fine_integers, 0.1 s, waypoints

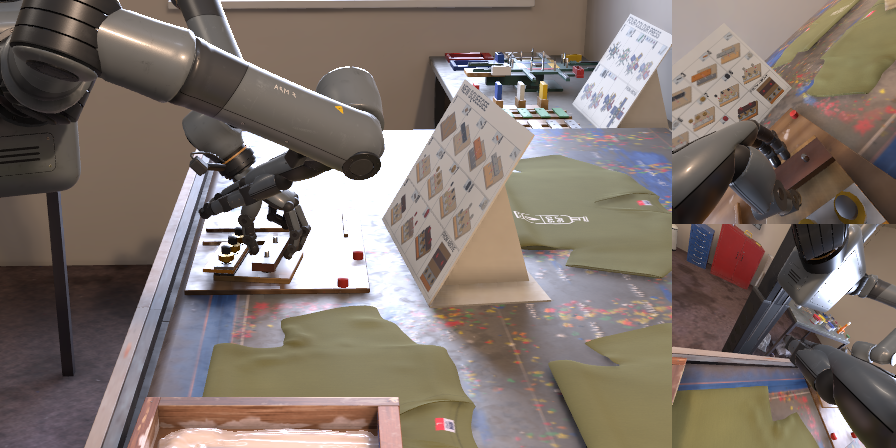R 321 -350 191, -2 4 -100, -50 86 5, 28, tips 58 103 74, 33 143 96, 6 153 101, -22 145 97. L 445 22 45, -1 1 -100, -86 51 2, 42, tips 16 -17 123, 26 -75 124, 6 -75 125, -13 -42 57. Base. Camera -84 -1615 657, 35 88 -32, 93 -37 0
32142,-35031,19062,8203,-30232,-737,2827,5819,10324,7373,3334,14286,9644,560,15318,10112,-2191,14465,9694,44542,2194,4540,15578,-27192,-244,4177,1607,-1666,12342,2609,-7483,12410,560,-7502,12450,-1349,-4218,5678,0,0,0

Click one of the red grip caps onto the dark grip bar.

32197,-34974,19121,8207,-30237,-737,2867,5868,10309,7368,3325,14292,9638,560,15414,10103,-2203,14371,9670,44537,2180,5039,15578,-27192,-239,4252,1617,-1689,12345,2607,-7559,12410,560,-7548,12447,-1351,-4174,6182,0,-3,-5
